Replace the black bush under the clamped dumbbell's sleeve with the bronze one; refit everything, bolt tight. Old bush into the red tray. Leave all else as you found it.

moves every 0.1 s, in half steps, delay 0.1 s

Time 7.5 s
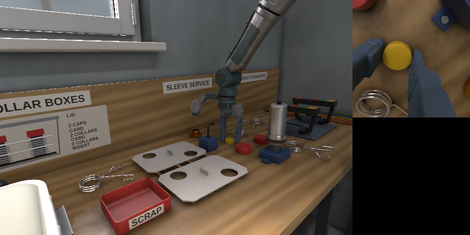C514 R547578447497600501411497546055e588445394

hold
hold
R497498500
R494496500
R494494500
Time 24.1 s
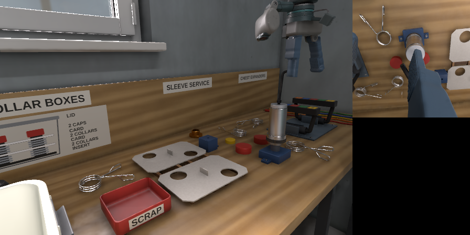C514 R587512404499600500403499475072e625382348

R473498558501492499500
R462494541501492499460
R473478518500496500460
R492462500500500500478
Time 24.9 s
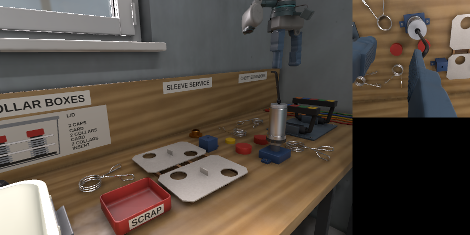C514 R578505411500600500402500479050e621384349

R480494477
R494496489500504500500
hold
R501498499
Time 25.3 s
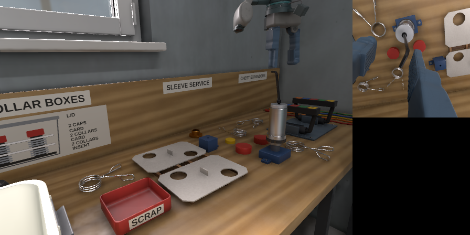C514 R575505408501600500401500487050e620383348

hold
hold
R499504504499512487500
R497512508497524477474
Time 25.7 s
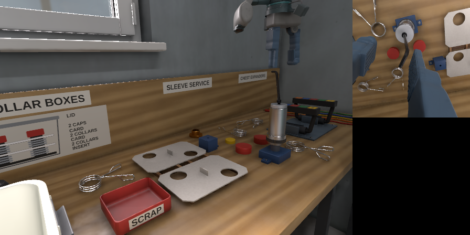C514 R575505408501600500401501487050e619384349

R494522509496524476500
R501526504497516483500
R508530500500508492500
R511530497501502499489
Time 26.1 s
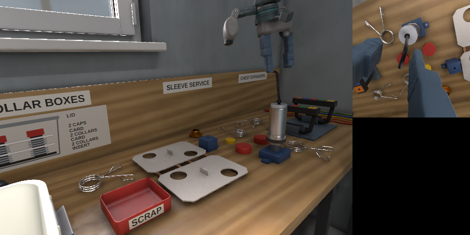C514 R574510410516599496401516502024e612389355

R513520496500500500500
R511506497500500500480
hold
hold
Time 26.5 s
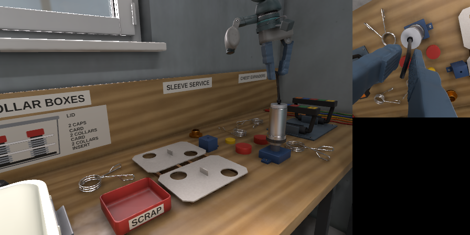C514 R576514410516599496401516502006e612389356

hold
hold
hold
R513496496504500518500
R523492491509500534500
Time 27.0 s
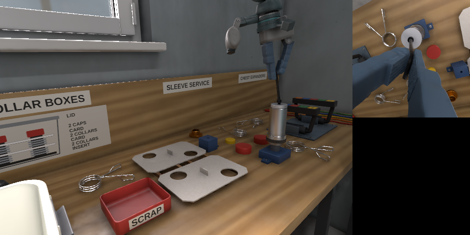C514 R576514410512599496401512502005e614388355

R523480491509500528500
R510470496
R494468500499502499500
R484472504499504499500
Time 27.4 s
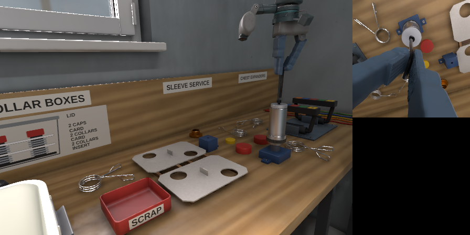C514 R579509409499600500400499503006e621384350

R466480514500514500500
R442490524500526500500
R418500534500534500500
R407504540500540500500
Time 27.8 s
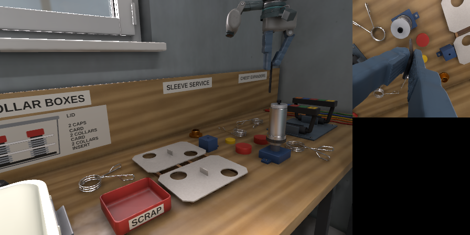C514 R568507414500600500402500519005e615387354

R405514541500542500500
R405524541501544501500
R408538539501544501500
R414548536501544501500
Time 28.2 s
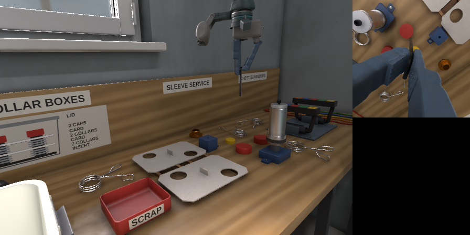C514 R548512423501600499413501549005e602398364

R418558534503546503500
R422564533503544503500
R436572527501538501500
R455578520501530501500
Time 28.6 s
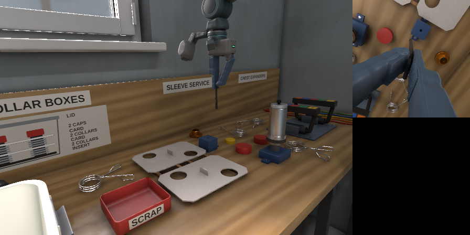C514 R532526431501600499431501573005e589413372

R476574510503520503500
R493562501503512503500
R501536499
hold
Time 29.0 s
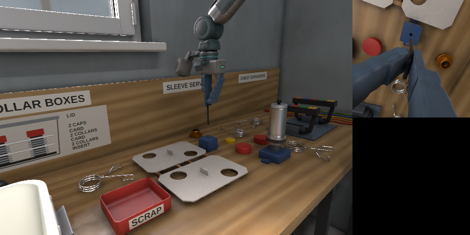C514 R529539432500600501439499580005e585421376

hold
hold
R501524496499500501500
R501548496
R503554497
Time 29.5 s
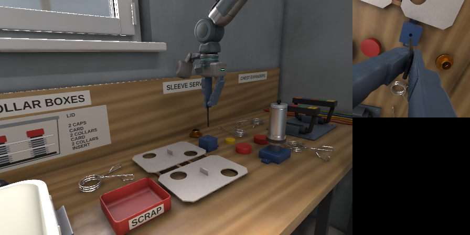C514 R529542432499600500439499580005e584424378

R501536499
R501522499
R501514499
hold
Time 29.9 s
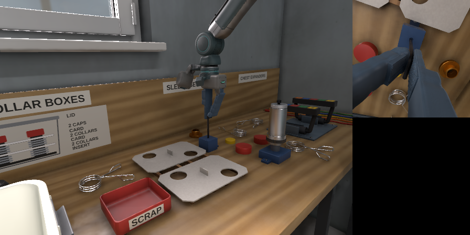C514 R529550432499600500439500580005e582427379

hold
R501496496
hold
R500500497
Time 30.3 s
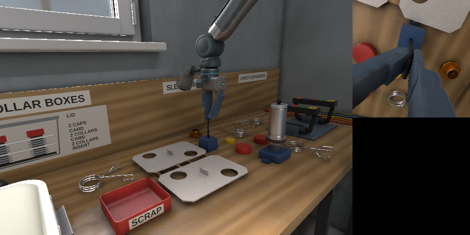C514 R529551432499600500439499580005e582427379

R501514499
R503530497
R503538497
R503536497
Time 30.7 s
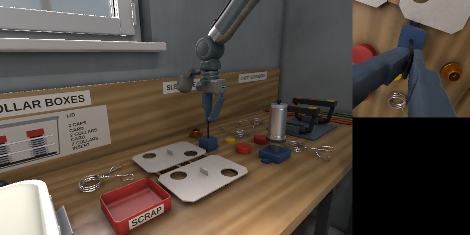C514 R529555432499600500439499580005e581430380

R501524499
R501510499500500500516
hold
hold
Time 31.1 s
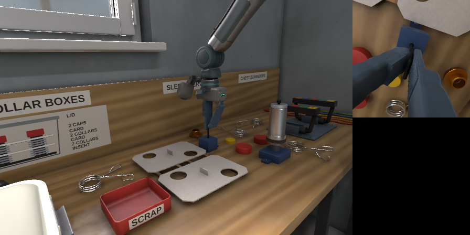C514 R529560432499600500439499579010e580433381

hold
R500496497
R497494500
R497490503
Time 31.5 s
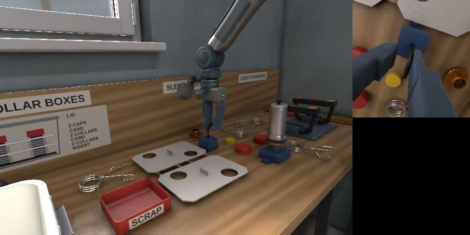C514 R529560432499600500439499580023e580433381

R497492503
hold
hold
hold
R503466497
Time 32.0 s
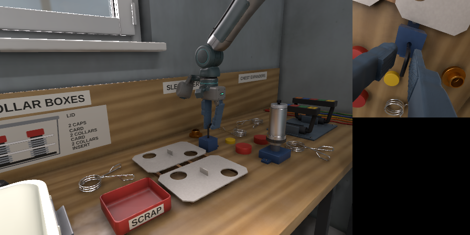C514 R528559433499600500439499580023e580433381

R503432497
R511404494
R524400487500500500540
R545406480500500500540
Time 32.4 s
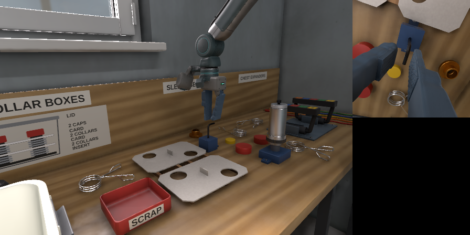C514 R530545432499600500439499580023e585421377

R565418471500500500539
R579432466
R586442462499500499500
R592458459
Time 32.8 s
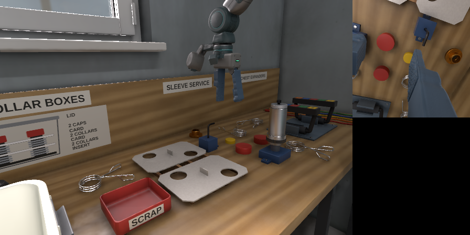C514 R543530427498600501439498579063e597405370

R599472457
R600488456499502496500
R599500457
R586508462
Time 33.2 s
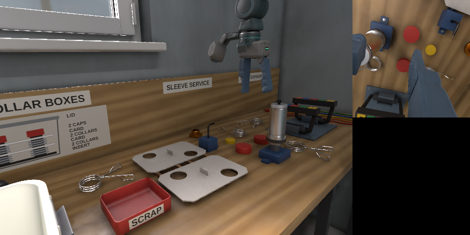C514 R563525418499600500440499580063e608394363

R571512469
R542524480
R518538490
R504558496
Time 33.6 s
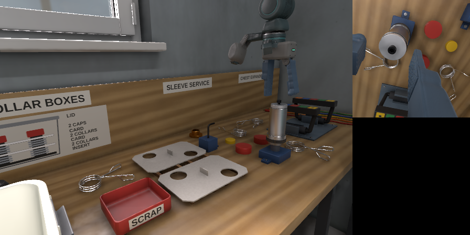C514 R575529412499600500440500580063e611393363

R500568497
R501562496
R501544496
R504522493
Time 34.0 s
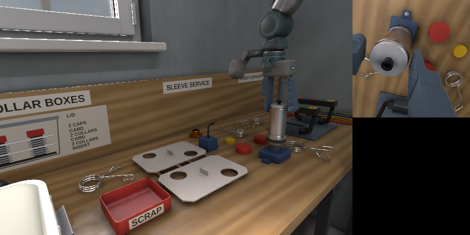C514 R575542412500600499440501580063e606400370

R504506493
R503498494
hold
R503498497500500500460
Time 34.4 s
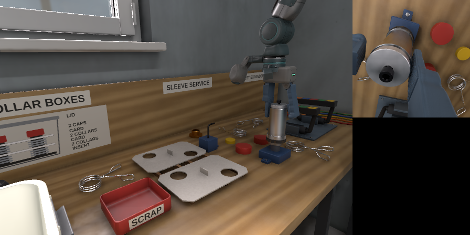C514 R576544412500600500440500580063e606400370

R503498497500500500460
R501498496500500500460
R501498496500500500490
R501496496500500500490
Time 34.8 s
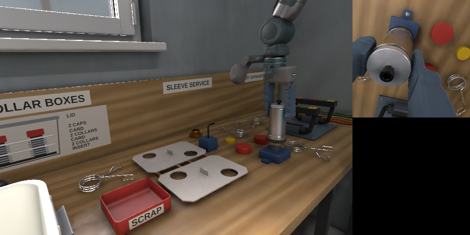C514 R576544412500600500440500580051e606400370

R501486496500500500490
R500476497
R501474499
hold
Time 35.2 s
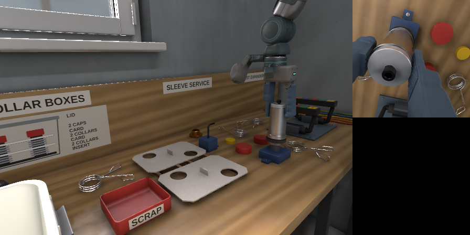C514 R576543412499600500440499580051e607398369

R500484497
R499488499499500499500
hold
hold
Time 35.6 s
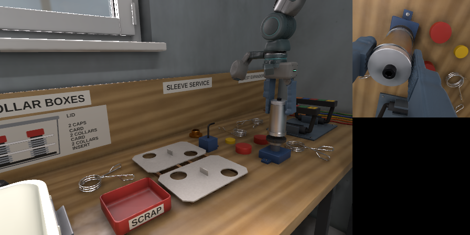C514 R576541412500600500440500580051e607398368

hold
R501490496499500499500
hold
hold
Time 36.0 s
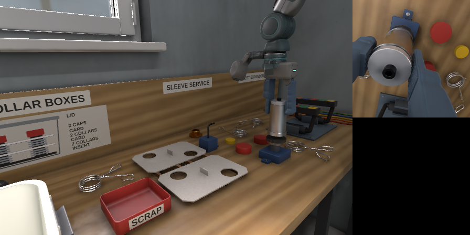C514 R576541412500600500440500580051e607398368

hold
R500462497
R500430497
R500402497
R503396497
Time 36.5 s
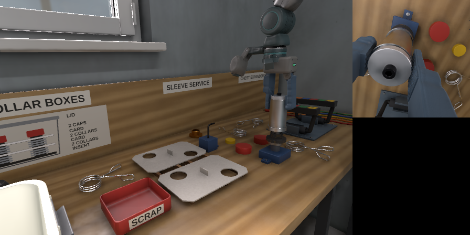C514 R576533412500600500440500580051e612393362

R501404499
R500420497
R496440493
R493456484
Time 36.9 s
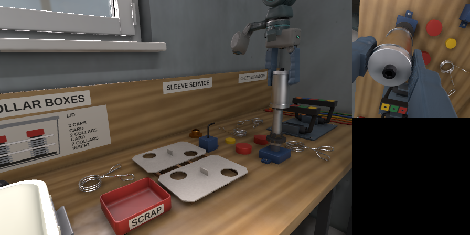C514 R576516411500600500440500580051e617387354

R484476459
R474492432
R466514415
R464534414
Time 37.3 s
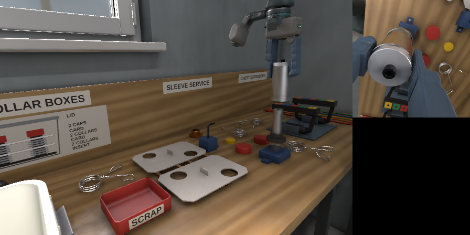C514 R572513402500600500440500580051e617384348

R469554421
R471568429
R477578441
R483584449
